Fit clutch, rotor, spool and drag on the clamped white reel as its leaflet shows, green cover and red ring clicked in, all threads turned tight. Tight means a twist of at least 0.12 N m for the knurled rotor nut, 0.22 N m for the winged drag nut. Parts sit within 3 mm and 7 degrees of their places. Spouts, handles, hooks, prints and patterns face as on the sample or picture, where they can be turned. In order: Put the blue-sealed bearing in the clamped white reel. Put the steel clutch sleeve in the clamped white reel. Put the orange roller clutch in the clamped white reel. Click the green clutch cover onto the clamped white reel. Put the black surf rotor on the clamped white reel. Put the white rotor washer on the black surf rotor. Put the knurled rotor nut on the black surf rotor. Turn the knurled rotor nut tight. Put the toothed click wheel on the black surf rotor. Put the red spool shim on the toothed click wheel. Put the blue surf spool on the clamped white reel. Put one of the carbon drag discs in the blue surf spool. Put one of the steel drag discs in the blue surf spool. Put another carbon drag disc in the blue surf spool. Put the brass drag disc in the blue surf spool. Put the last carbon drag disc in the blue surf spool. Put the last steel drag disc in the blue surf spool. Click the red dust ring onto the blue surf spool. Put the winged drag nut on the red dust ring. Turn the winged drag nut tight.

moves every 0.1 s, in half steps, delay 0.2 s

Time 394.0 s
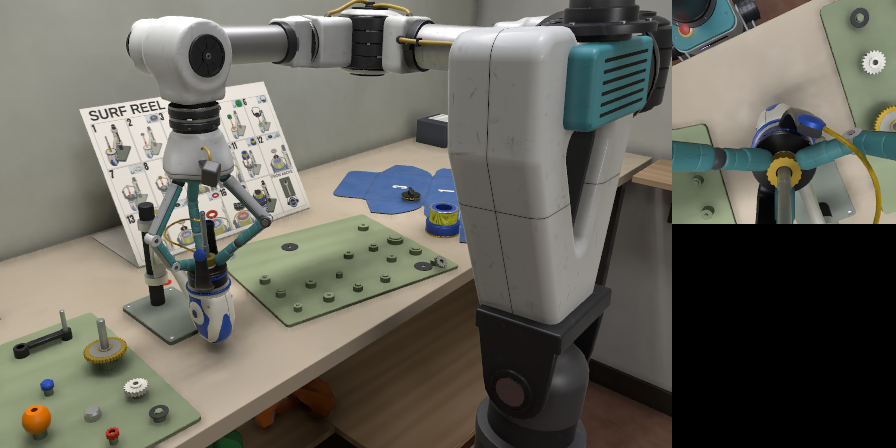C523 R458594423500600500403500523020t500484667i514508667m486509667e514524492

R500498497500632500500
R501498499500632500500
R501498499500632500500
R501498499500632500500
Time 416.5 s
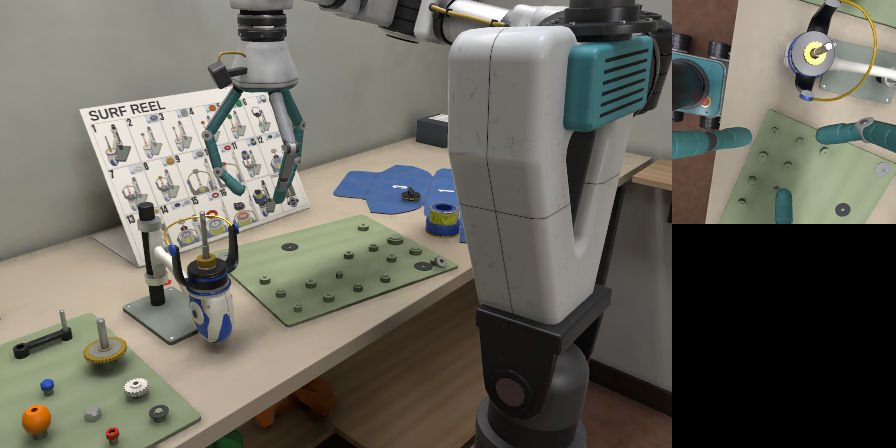C523 R480570439499600500456500590058t500465682i530517685m469518687e534513508

R605556565500546497500t500499498i501500497m499501496
R601568561501546499500t500501497i500500495m500500494
R598574558501546499500t500500498m499501495
R599576560501544499500i499500499m501499499
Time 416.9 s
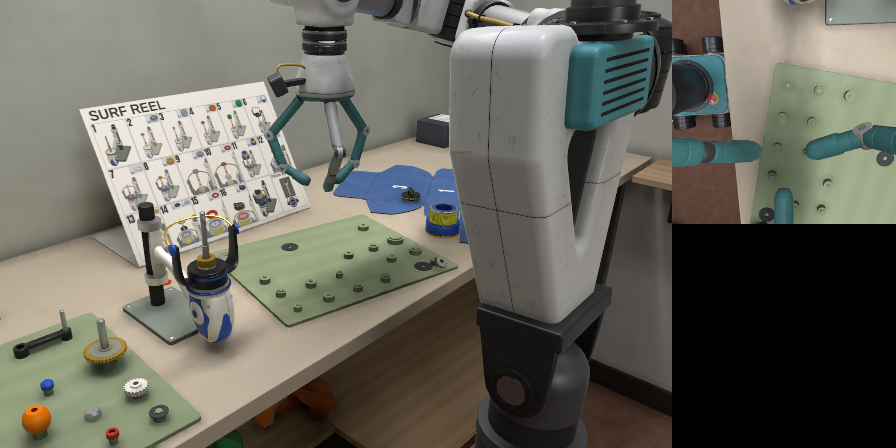C523 R499576452499600500480500598039t500474670i522513671m477513672e557517518

R601570561501542499500
R602566562500540500500
R605562565499538499500
R606562567499538499500
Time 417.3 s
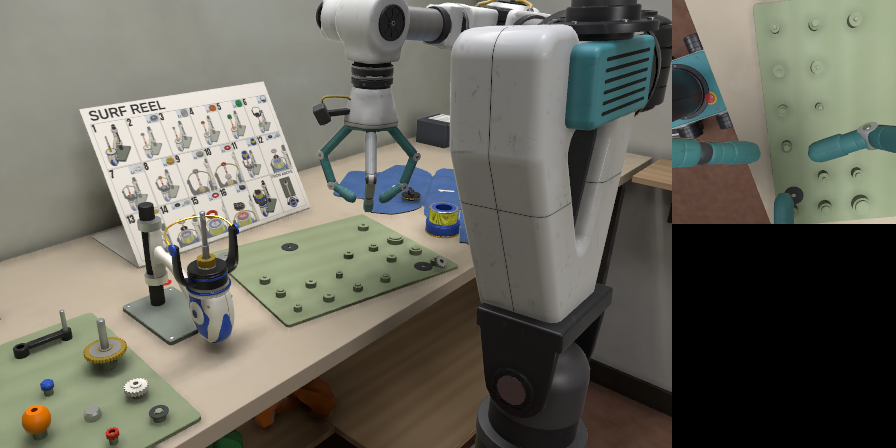C523 R515589463499600500506500600041t500473668i523514668m477513667e581524522

R606560567501540499500
R601560564501542499500
R590562555501540499500
R573562546501536499500
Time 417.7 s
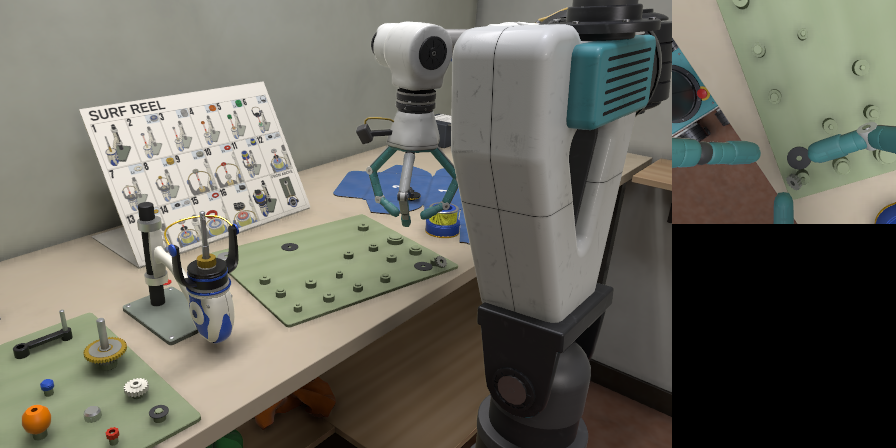C523 R533600474500600499528501596041t500473668i523514668m477513667e610528518

R546562528501524499500
R521556513
R506540500
hold
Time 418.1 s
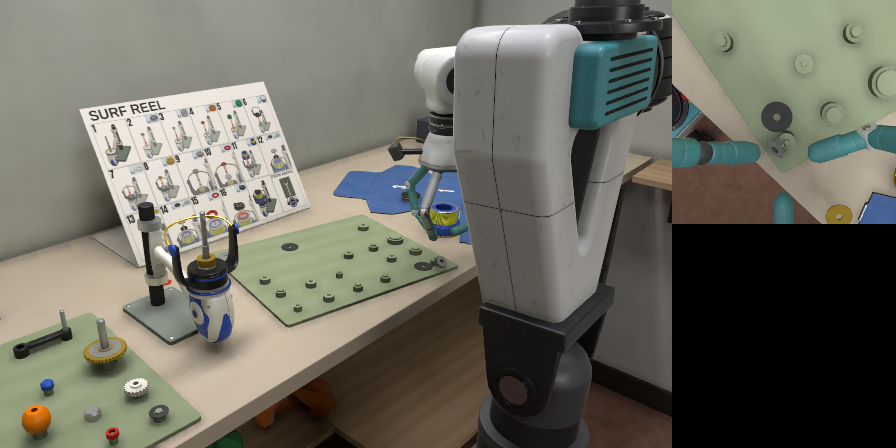C523 R547611483500600500548500588041t500473668i523514668m477513667e630529510

hold
hold
hold
hold
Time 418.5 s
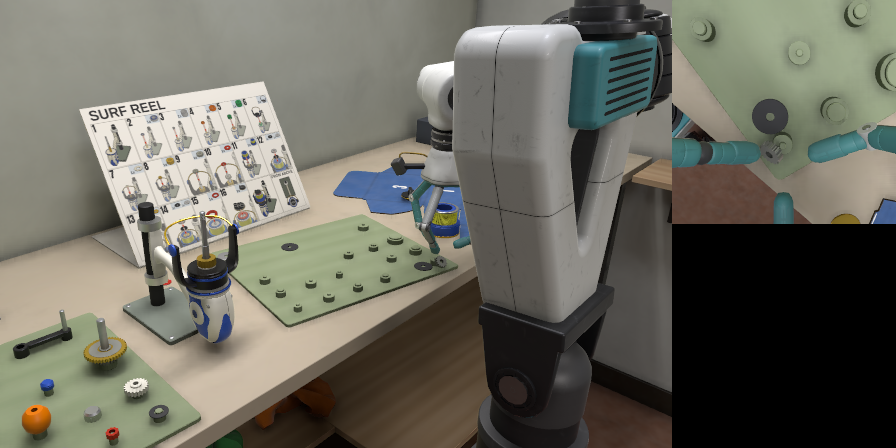C523 R547616483500600500550500587041t500473668i523514668m477513667e630530510

R499496499
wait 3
R497512497
R499528496
R499536496
R501534496
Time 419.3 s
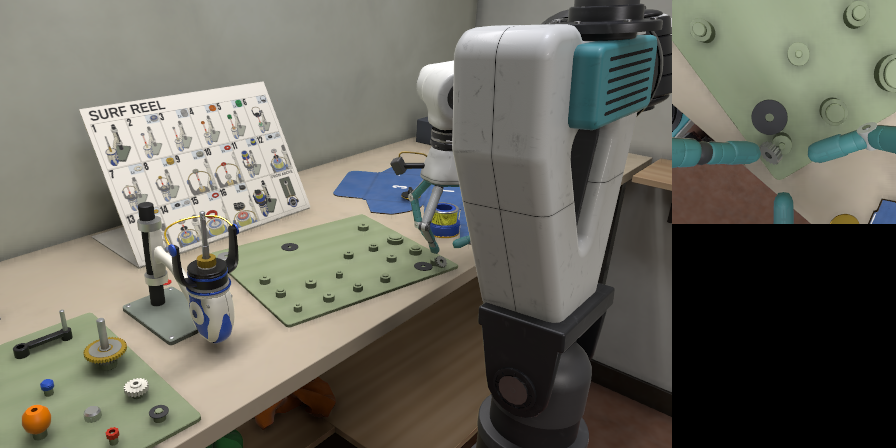C523 R547616484500600500549500587041t500473668i523514668m477513667e630530510

R500526497e503498500
R500520497
R503510500
R506504500
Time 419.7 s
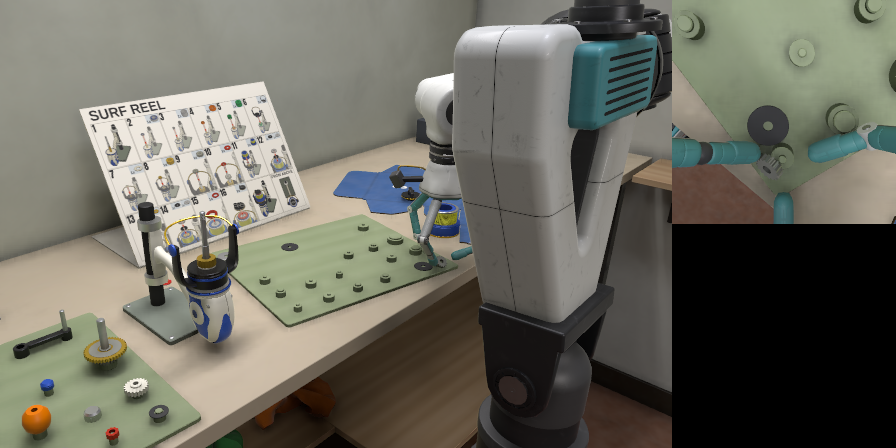C523 R547622483500600500549500587041t500473668i523514668m477513667e629532510

R510500502
R511498503
R511498503
R511498503
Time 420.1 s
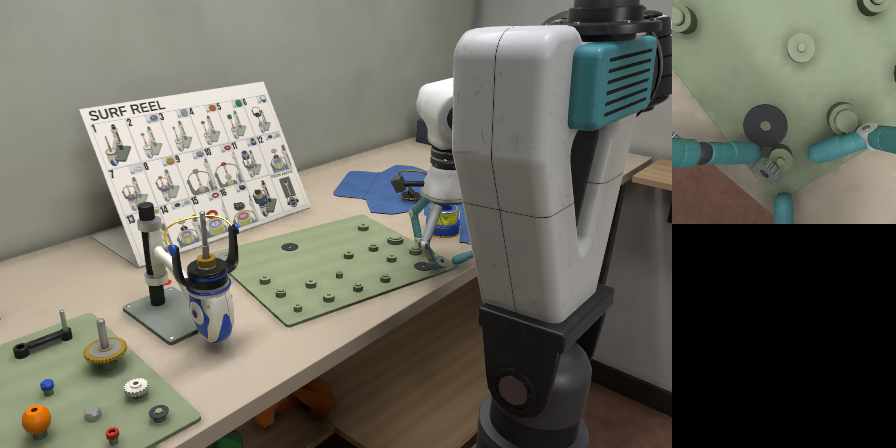C523 R548624484500600500549500587041t500473668i523514668m477513667e630531510

R511498503
R513498504
R513498504
R510498504
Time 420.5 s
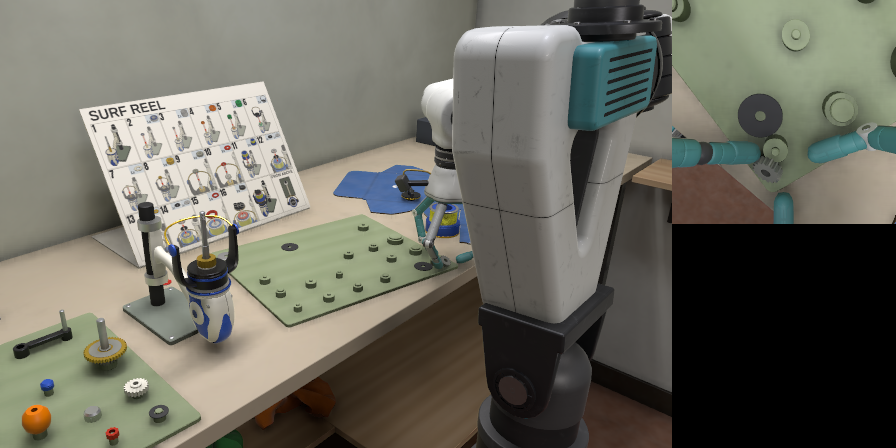C523 R550624485500600500549500587041t500473668i523514668m477513667e632530509

hold
hold
hold
hold
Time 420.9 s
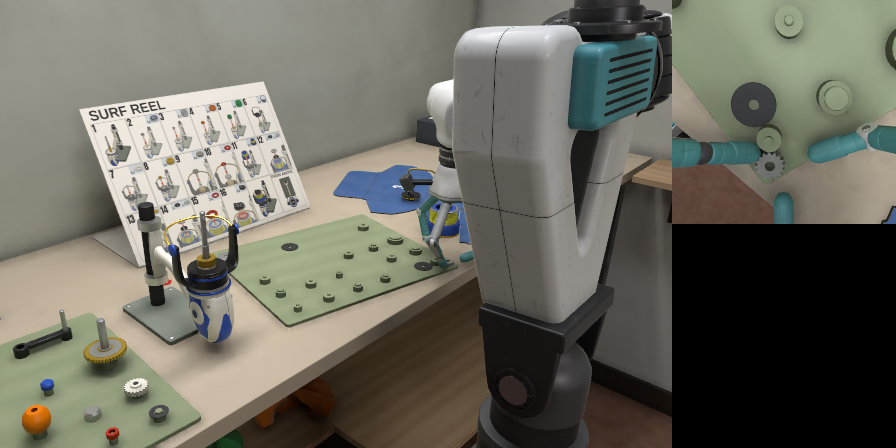C523 R552624486500600500549500587041t500473668i523514668m477513667e634530508

R497498494t500505500i496497500m504498500
R495498489
R493498484t500505500i496497500m504498500
R493498484t500504500i496498500m504498500
Rt500502499i497499499m503499499
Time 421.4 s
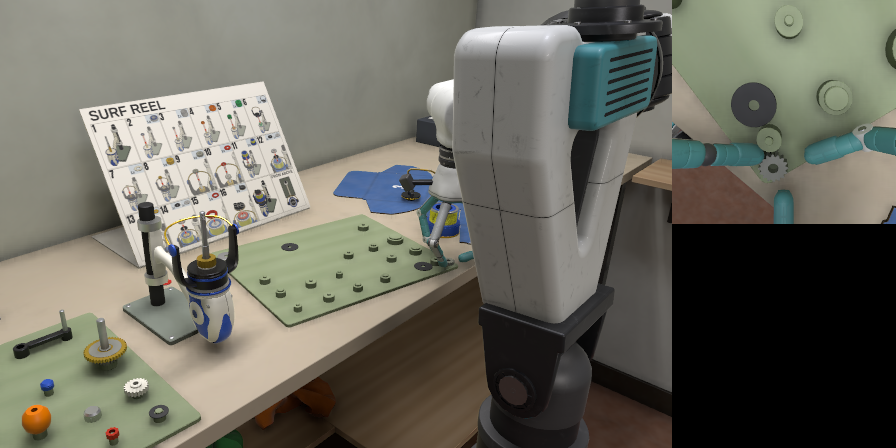C523 R551624485500600500549500587033t500477668i520511668m480512667e634530508

Rt500505497i494497497m506497497
Rt500507496i492495496m508495496
Rt500500501i500500501m500500501
Ri504502503
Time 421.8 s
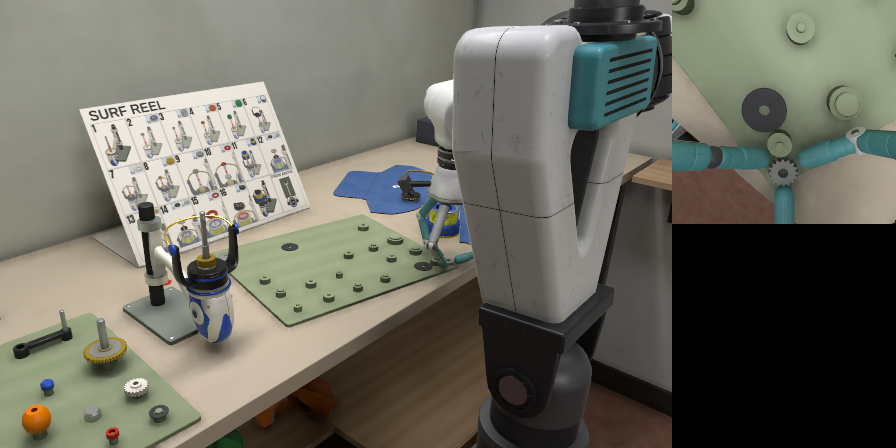C523 R551624484500600500549500587023t500482666i515509666m484509666e633530509

Rt500495503i505503503m496502503
Rt500498501i502501501
hold
R500500497t500501500
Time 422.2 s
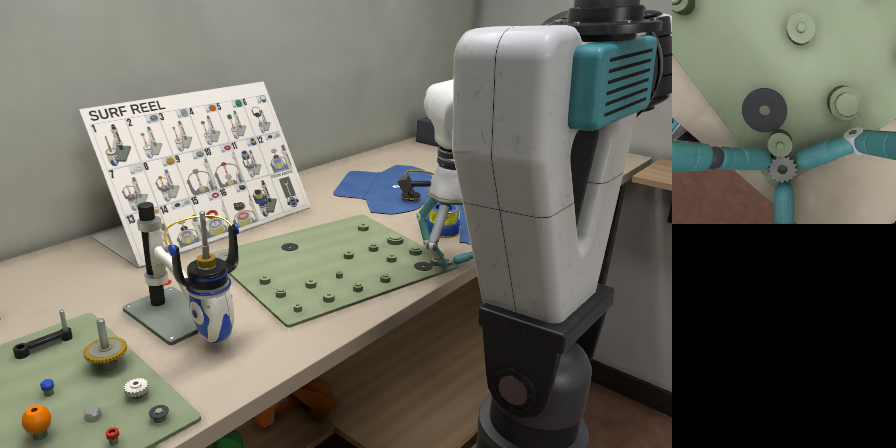C523 R551624484500600500549500587023t500482667i516509668m485509667e633530509

R500504497
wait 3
Rt500504501i496497500m505498500
hold
Rt500504501i495497500m505497500
Rt500504501i499500500m500500499
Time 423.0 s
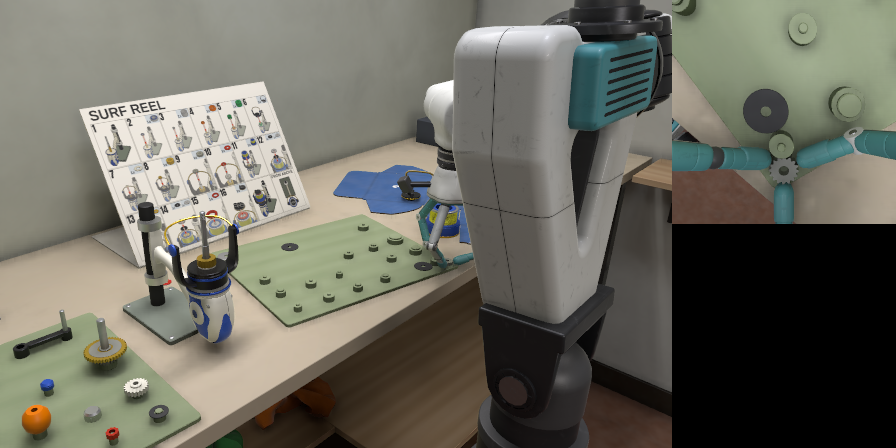C523 R550624484500600500549500587020t500484667i514508668m486508668e633531509

Rt500501500m500500499
Rt500502499i497498498m504498498
Rt500501499
hold
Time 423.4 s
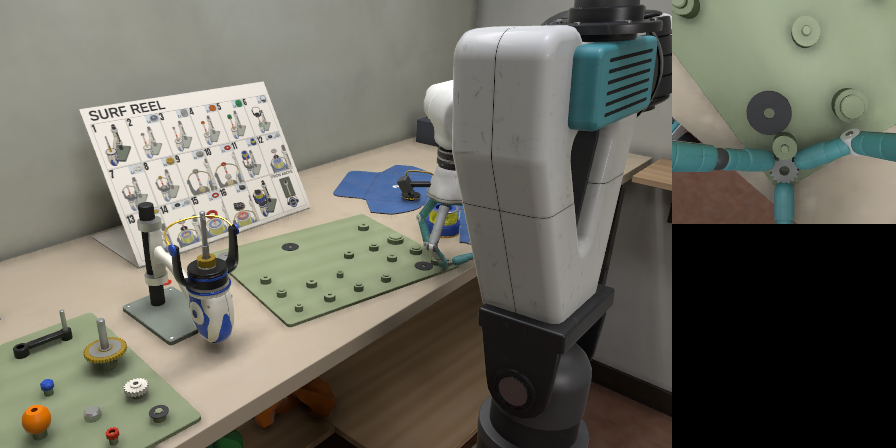C523 R550624483500600500549500587018t500485667i513508668m486508668e633531509

R500502500
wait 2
R501490499
R501478499
R501458499i497499499m503499499
R497444494501504501500
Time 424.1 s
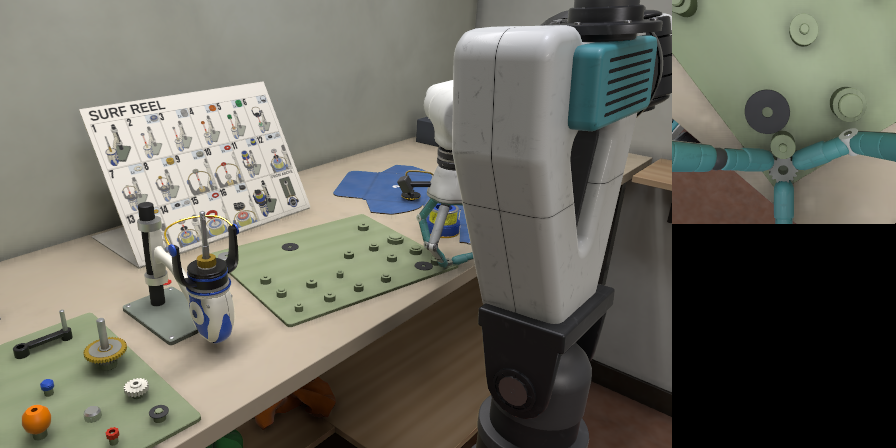C523 R551624484500600500549500587017t500485667i513507667m487507668e633530509

R473436478500512500500
R445434461500522500500
R417438443500528500500
R402440433500528500500e363506557
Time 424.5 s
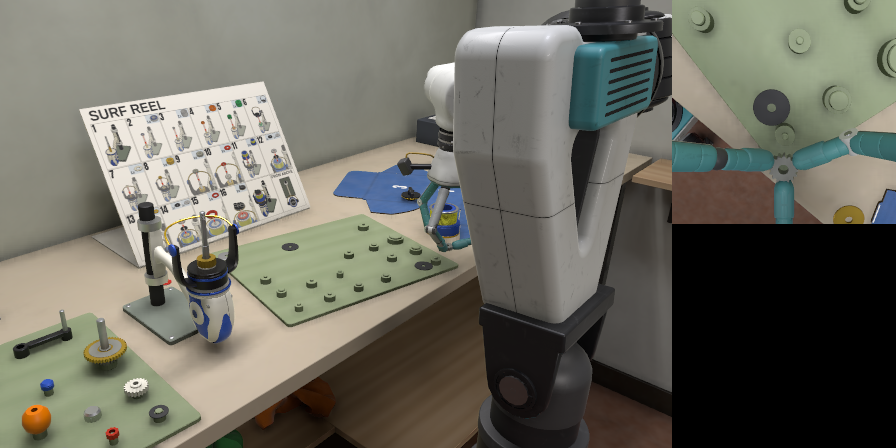C523 R549615482500600500553500585017t500485667i513507668m487507668e633529508

R397444428500526500500e345502553
R395446429500524500500
R395448429500524500500
R395448429500524500500
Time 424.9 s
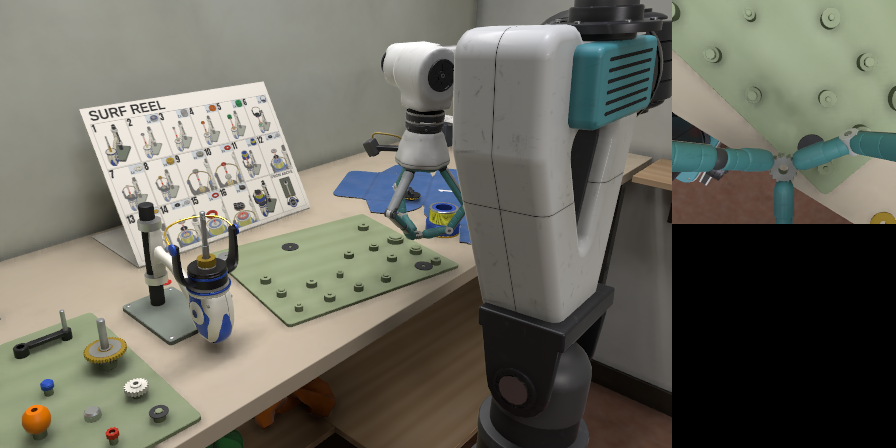C523 R533605472500600500565500576017t500485667i513507668m487507668e611530518

R395448426500524500500
R395448426500524500500e346482493
R395450426500524500500e352476482
R394450428500524500500
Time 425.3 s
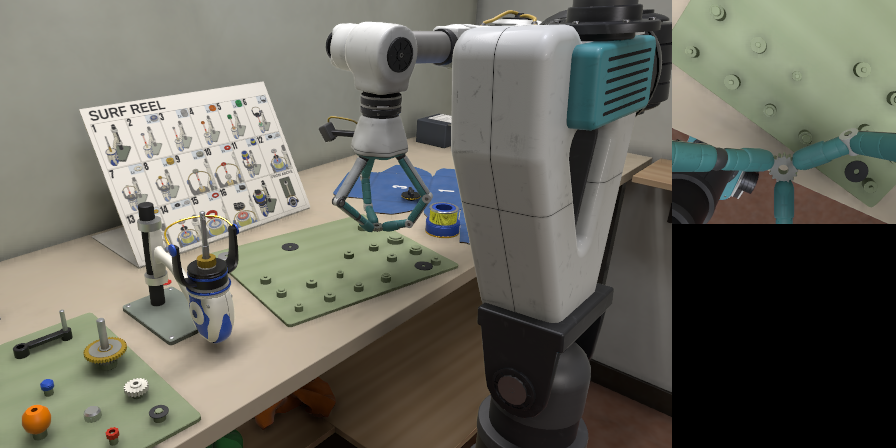C523 R515597461500600500575500566017t500485667i513507668m487507668e581530522

R397450428500522500500
R395448429500522503500
R397448428500522503500
R397446428499524501500
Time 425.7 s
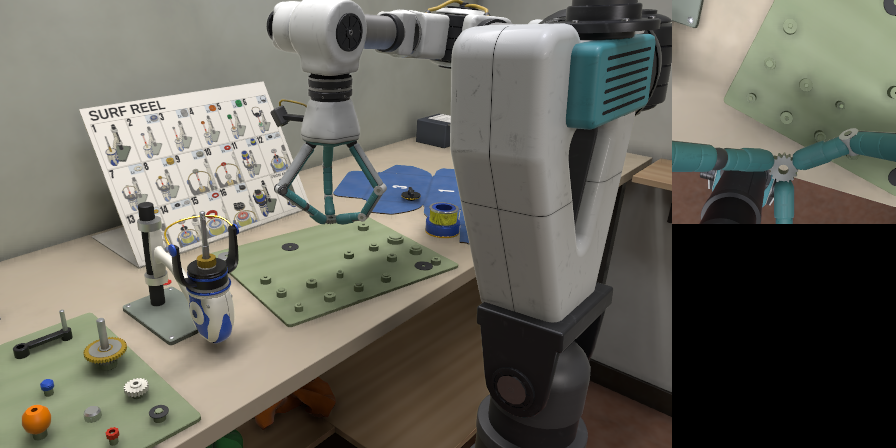C523 R497589449501600500584499555017t500485667i513507668m487507668e555525517

R397446428500524500500
R395444429500524500500
R396444430501524501500
R399446430500526503500
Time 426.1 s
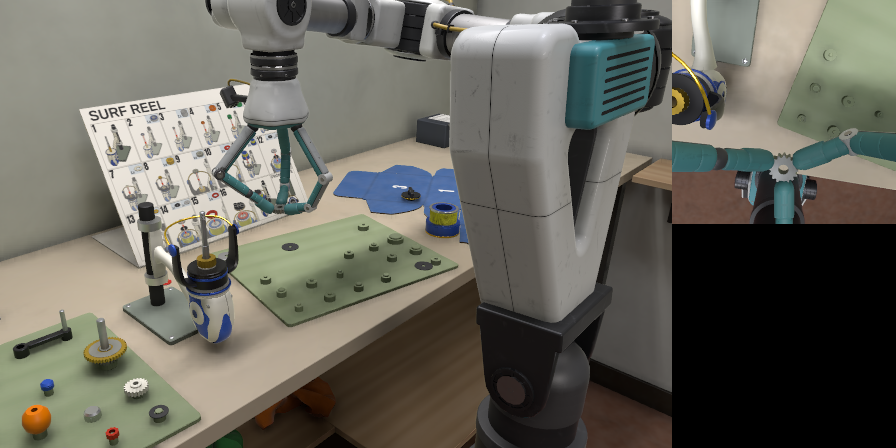C523 R479580437501600500590499543017t500485667i513507668m487507668e534520508

R411456436500526503500
R423470446500524503500
R450496465501518501500
R473518481
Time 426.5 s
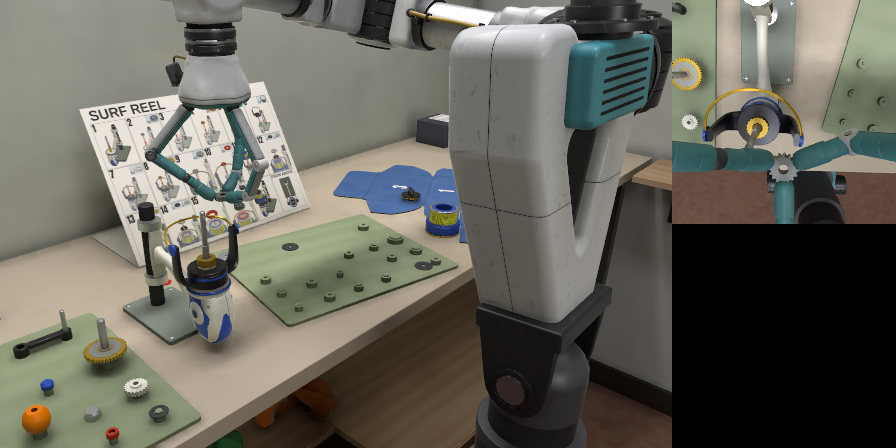C523 R463572426501600500596499529017t500485667i513507668m487507668e518514496

R493522493
R500512497499500501500
hold
hold
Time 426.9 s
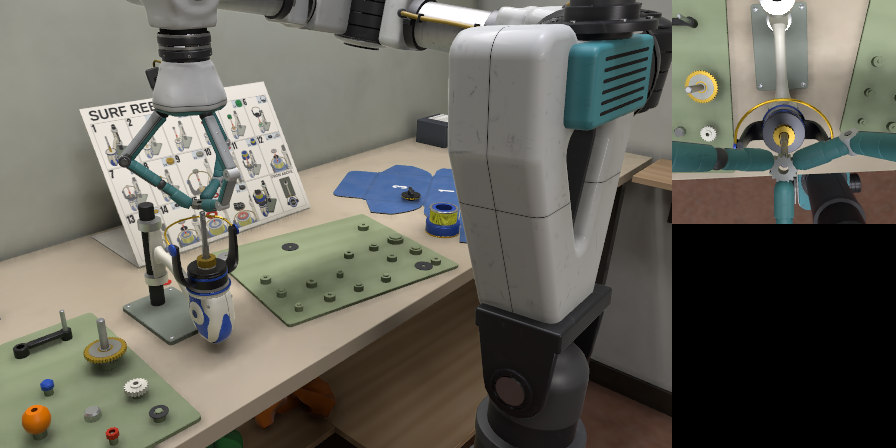C523 R458574423500600500597500523017t500485667i513507668m487507668e513514490

hold
R500500497
hold
R503502497
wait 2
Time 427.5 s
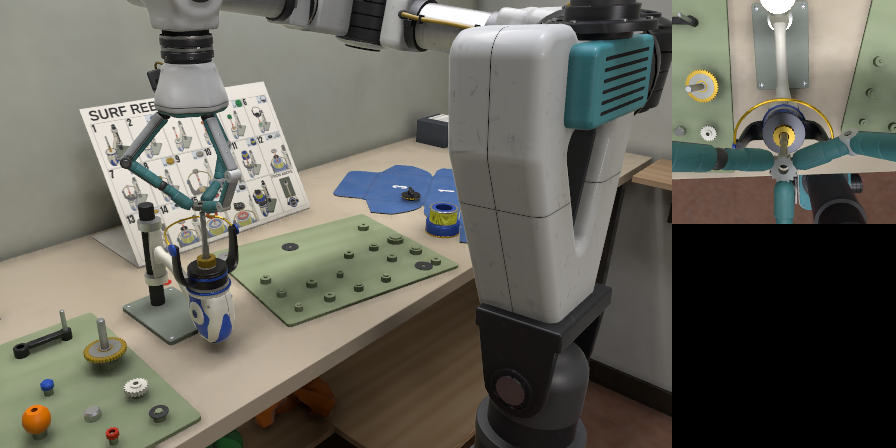C523 R458574423500600500597500523017t500485667i513507668m487507668e514514491

hold
R500504497
R501508496
R501512496
R501512496
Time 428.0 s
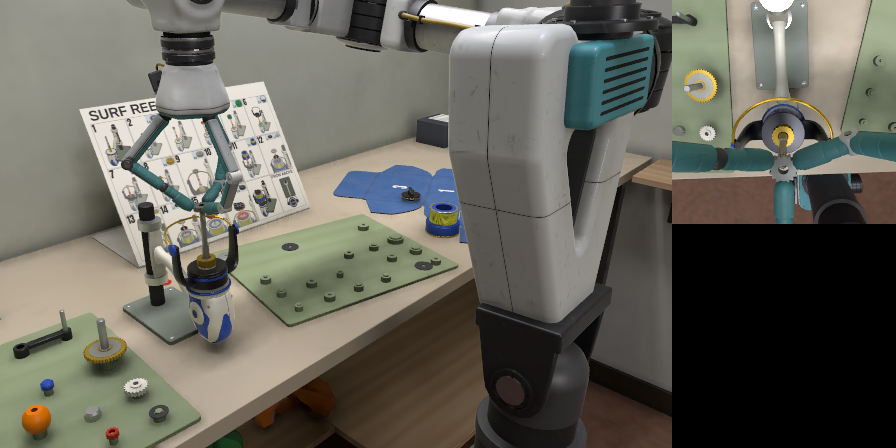C523 R458575423500600500597500523017t500485667i513507668m487507668e514515491

R500508497
hold
hold
hold
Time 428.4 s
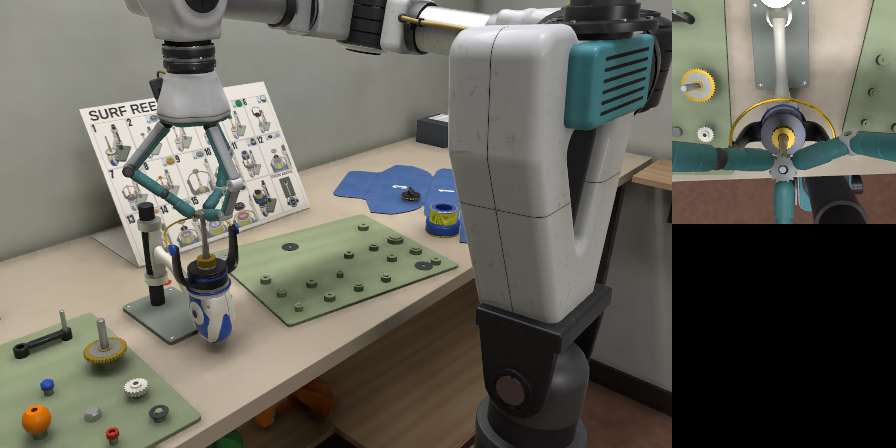C523 R458577423500600500597500523017t500485667i513507668m487507668e514516491

hold
hold
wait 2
R500506497
R500516497
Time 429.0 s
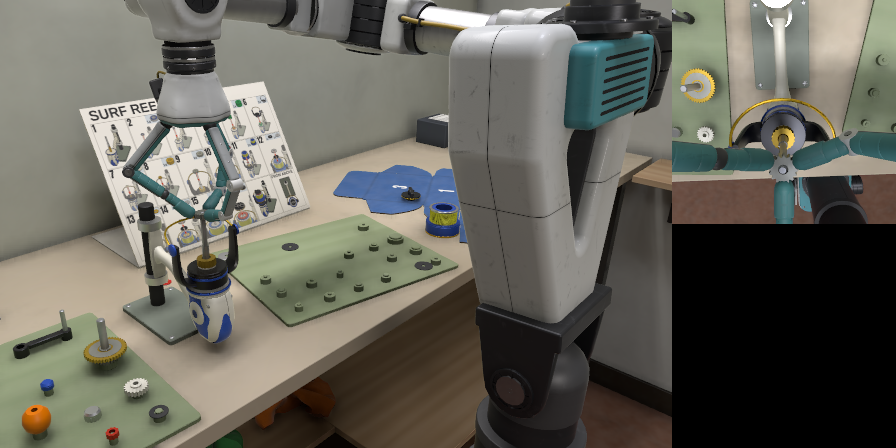C523 R458577423500600500597500523017t500485667i513507668m487507668e514516491

R500526497
R500528497
R500526497
R500522497
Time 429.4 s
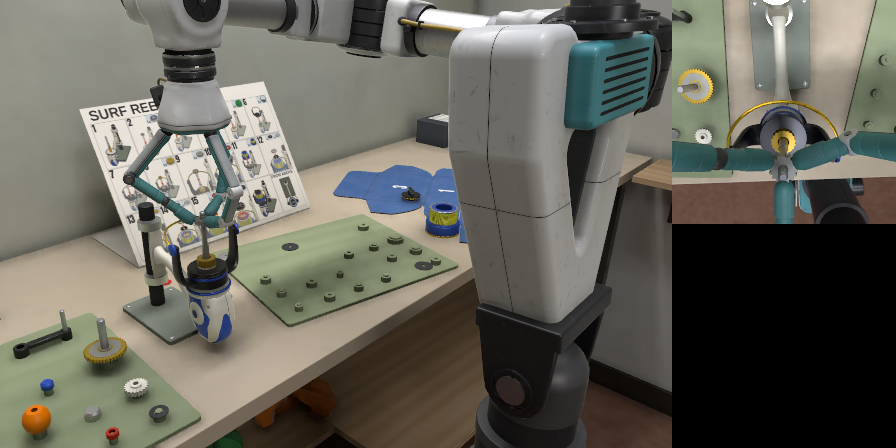C523 R458580423500600500597500523017t500485667i513507668m487507668e514517491

hold
hold
hold
hold
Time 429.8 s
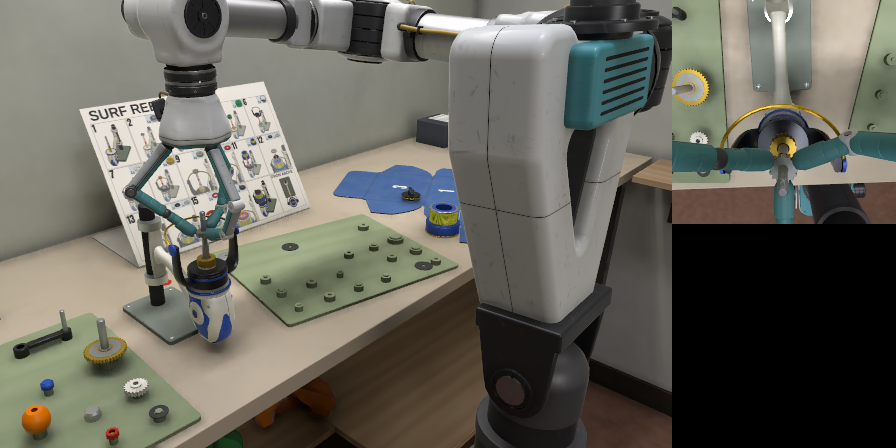C523 R458583423500600500597500523017t500485667i513507668m487507668e514519492

Ri499499499m501500499
Rt500501500i499500500m501500500
Rt500499500i501501500m499500500
Rt500498500i502501500m499501500
Rt500497500i502501500m498501500
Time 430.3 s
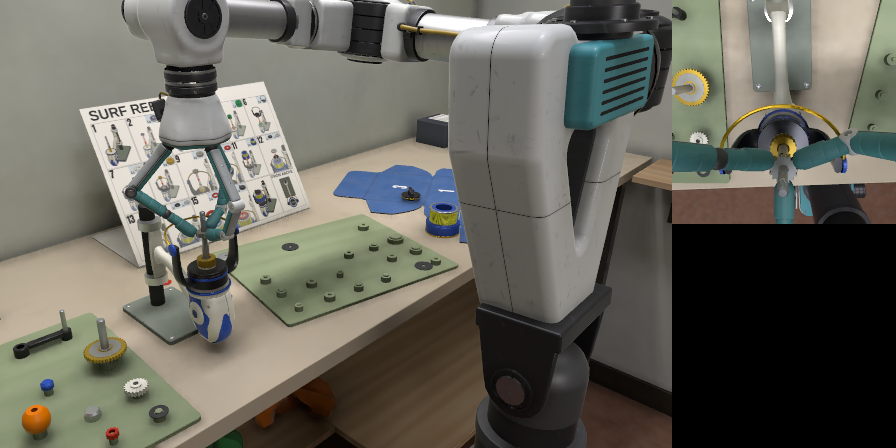C523 R458583423500600500597500523018t500485667i513507668m487508668e514519492

Rt500497500i503501500m497502500
Ri503502500m497502500
hold
Rt500499500
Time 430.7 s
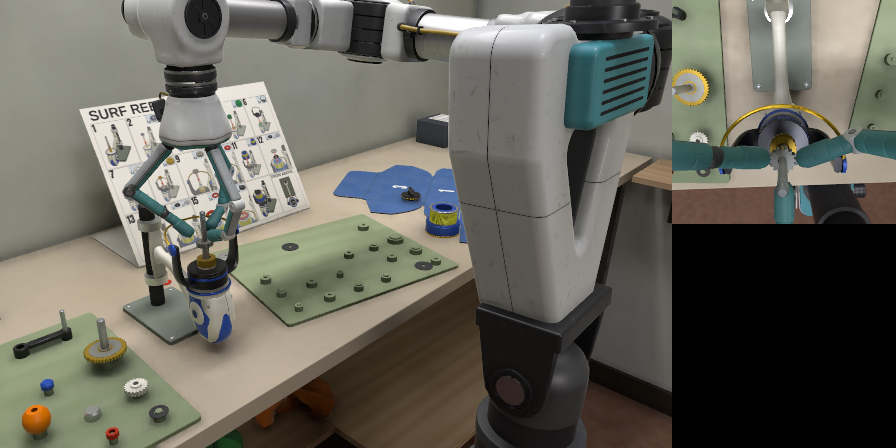C523 R458583423500600500597500523024t500481667i516508668m484509668e514519492

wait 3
R500470497500508500500t500502499i497499498m502498498
R500444497500516500500t500508496i490495495m509494495
R499428499500530500500t500502499i497499499m503498499
R497436503501538499500t500507497i492495496m509495496
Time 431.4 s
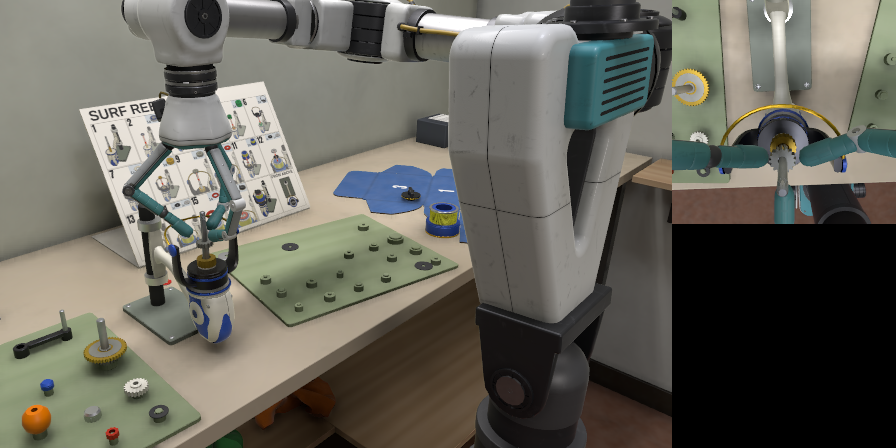C523 R458582423500600500597500522027t500480667i517510667m483510668e514519492

R486456520501546499500t500497503i504502503m496502503
R472474541500548500500
R454494567500548500500
R441506588500548500500
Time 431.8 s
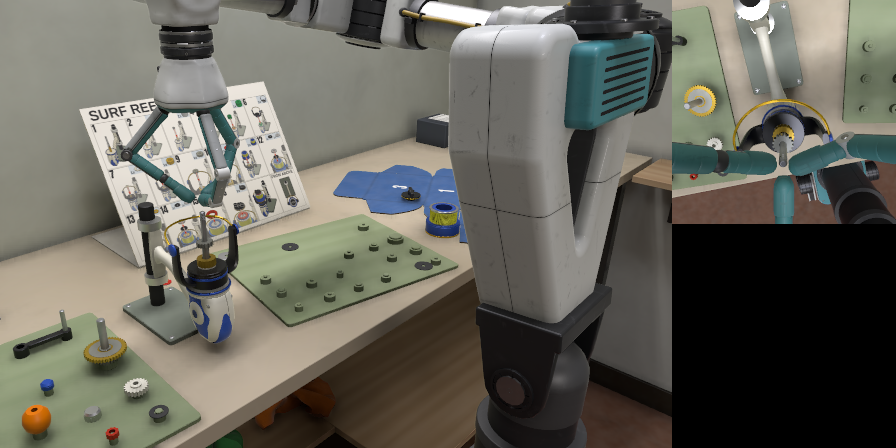C523 R457572424500600500600500503011t500487665i510506664m491505664e514513491

R428508601500548500500
R422502603501548501500
R422500603501548501500
R426504602503548500500
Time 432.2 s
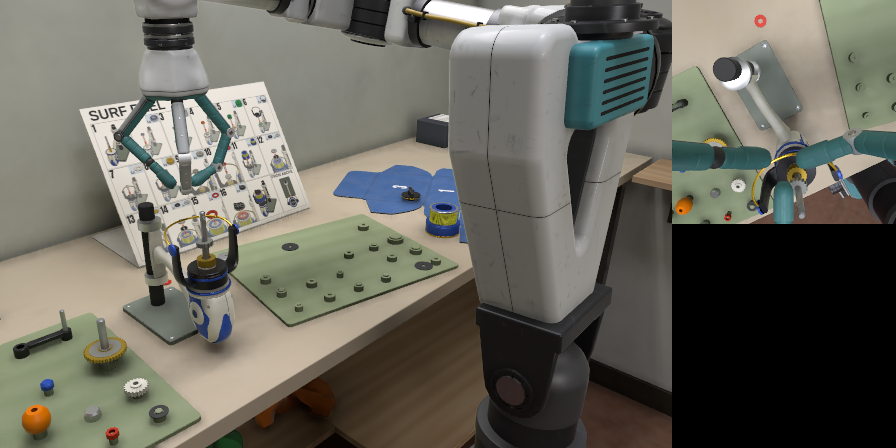C523 R448572437501600499597499475022t500482668i515509668m485508668e516513493

R438522597503548500500
R448542590501548501500
R462570576501548501500
R471594562501548501500
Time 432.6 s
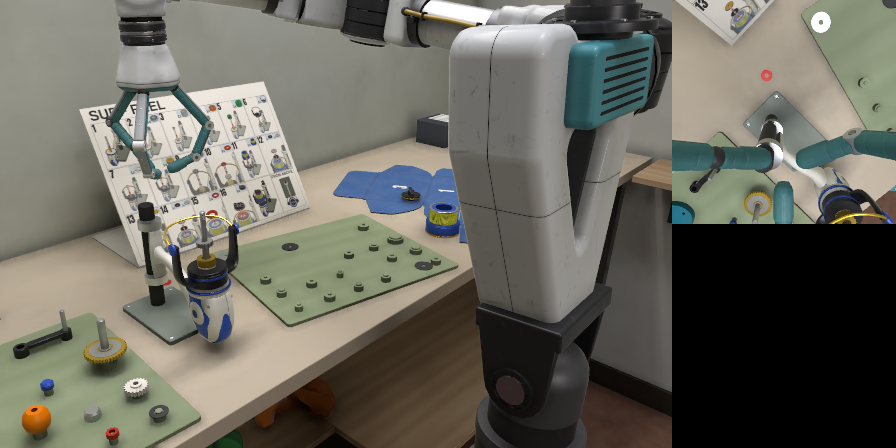C523 R436573455501600499586499449022t500482668i515509668m485508668e515513492

R482616539503546500500
R490626521501544501500
R497630506501536501500
R500622500501528501500
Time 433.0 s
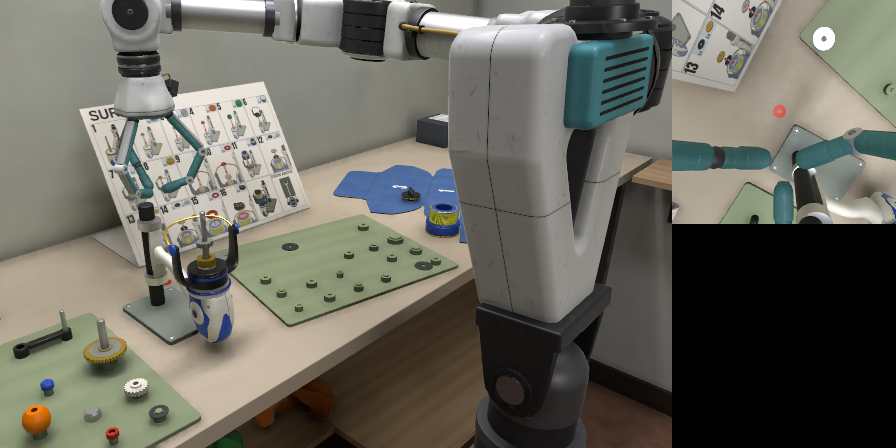C523 R430587467501600499568499427022t500482668i515509668m485508668e515520493

R500602497501518501500
R501578496501510501500
R501546496
hold
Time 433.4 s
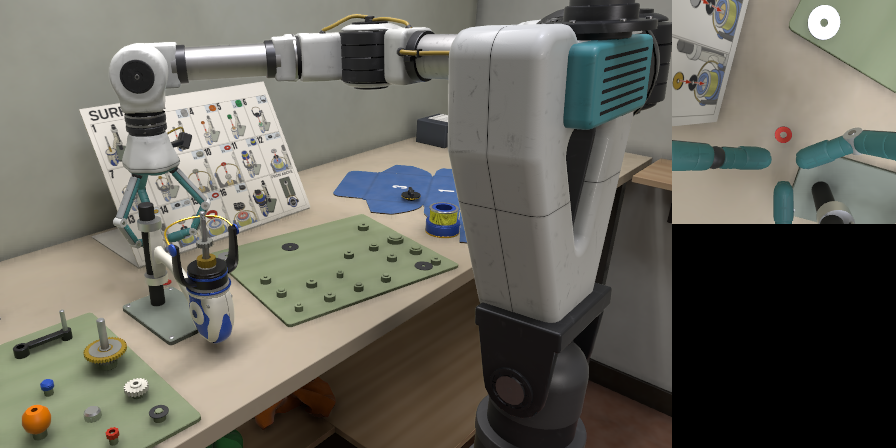C523 R430608468501600500554500416022t500482668i515509668m485508668e515531493

hold
hold
hold
R500518497
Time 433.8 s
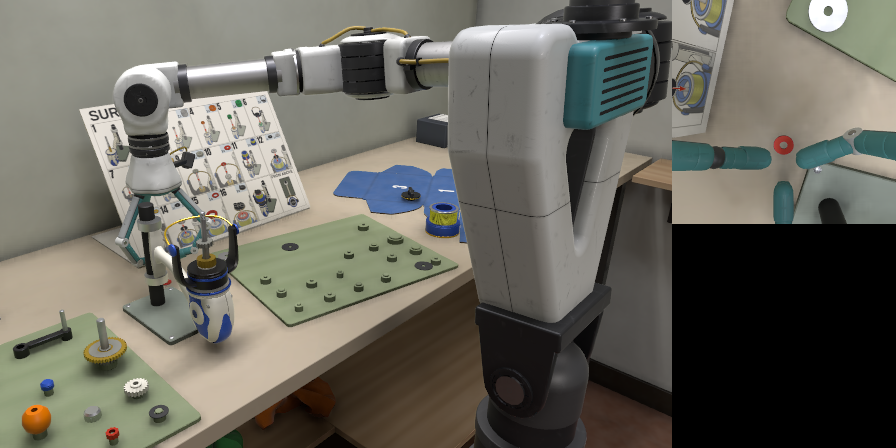C523 R430615468500600500552500415022t500482668i515509668m485508668e515534492

R499538496
R499552496
R499546499
R501536499
R501526499
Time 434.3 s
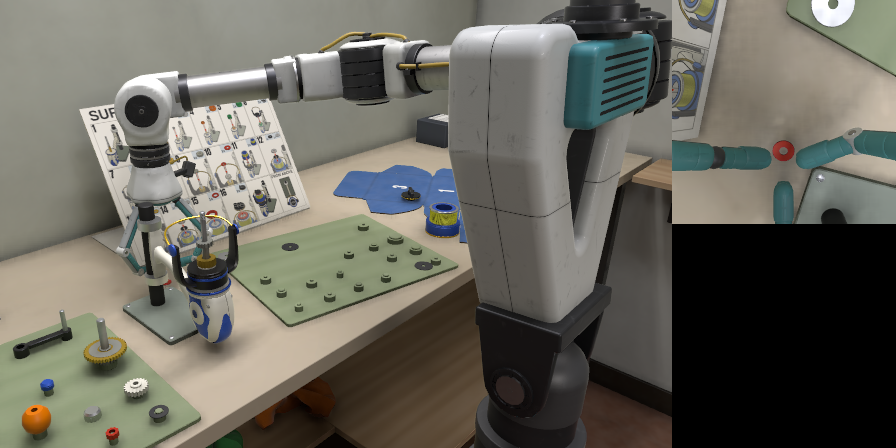C523 R429620468500600500552500415022t500482668i515509668m485508668e515536492

R500518497
R500514497
hold
hold
